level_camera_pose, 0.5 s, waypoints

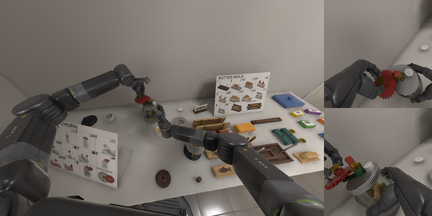R -73 570 515, -78 38 51, 54 0 84, 96, tips 15 -11 123, 21 114 119, 4 113 123, -13 110 120, -28 106 101. L -136 441 542, 0 100 0, -19 0 -98, 21, tips 16 -27 124, 24 -65 126, 6 -62 125, -10 -40 65, -21 -39 59. Base. Head 7 46. Camera 652, 0 72 69, 100 0 0
R482642379422538551554500584096t500500500i500500500m500500500r500500500l500500500 L466610385500600500481500402021t500500500i500500500m500500500r500500500l500500500 B500500500 E500500

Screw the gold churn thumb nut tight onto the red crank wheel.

R482642379422537551555500584094t500530503i499490504m500488502r500494502 L466610385501600499445500417004t502470488i497519493m499513494r500500494l501500496 E500499
